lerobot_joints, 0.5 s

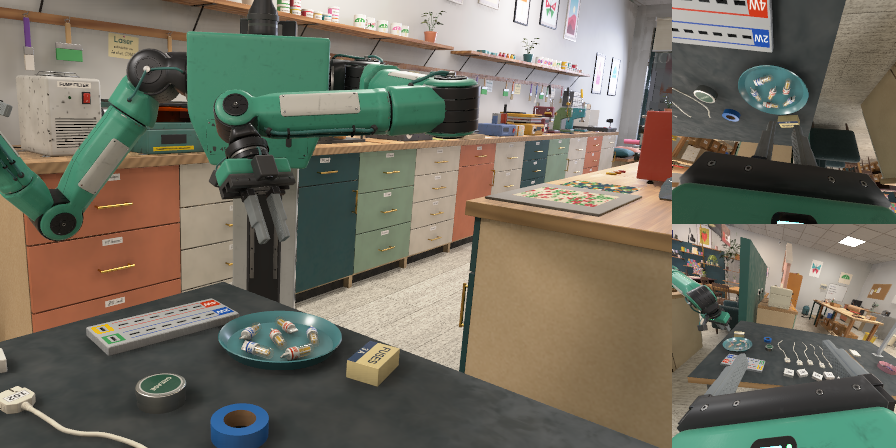R joints 12 31 39 117 -83 81 -55, 515 -429 328, 72 69 -7, 66 -65 36, 110. L joints 85 20 -94 103 -129 102 -64, 623 77 145, 49 34 -80, -58 82 -1, 24. Torso joints 582. Camera 1452 142 351, -97 4 -22, 3 100 5
{"right_j1.pos": 11.9, "right_j2.pos": 31.0, "right_j3.pos": 39.1, "right_j4.pos": 117.1, "right_j5.pos": -83.5, "right_j6.pos": 80.8, "right_j7.pos": -55.3, "right_grip.pos": 100, "left_j1.pos": 84.9, "left_j2.pos": 20.4, "left_j3.pos": -94.1, "left_j4.pos": 102.5, "left_j5.pos": -129.0, "left_j6.pos": 101.9, "left_j7.pos": -64.2, "left_grip.pos": 22, "t1.pos": 582.1}

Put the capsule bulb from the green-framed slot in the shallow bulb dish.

{"done": true}
